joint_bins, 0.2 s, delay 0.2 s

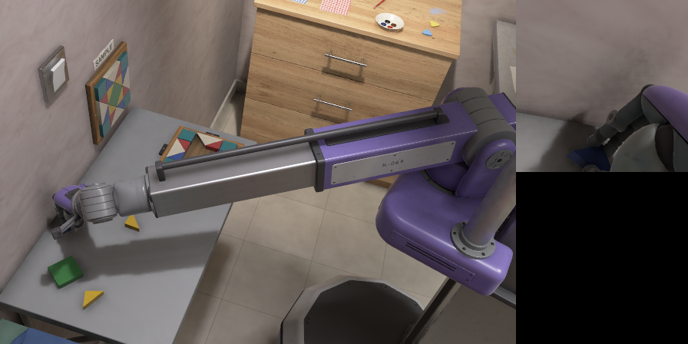R joints -44 80 303 -42 -63 74, 732 521 35, 10 -3 -99, 96 -27 10, 15, tips 15 32 121, 24 62 123, 6 63 123, -8 28 68, -16 30 59. Torso joints 699. Base. Camera 68 1003 1071, 29 -62 -73, -84 -53 12

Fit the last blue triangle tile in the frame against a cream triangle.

138 126 93 142 152 93 0 128 128 128 128 128 128 128 128 128 128 128 127 128 128 127 128 128 128 128
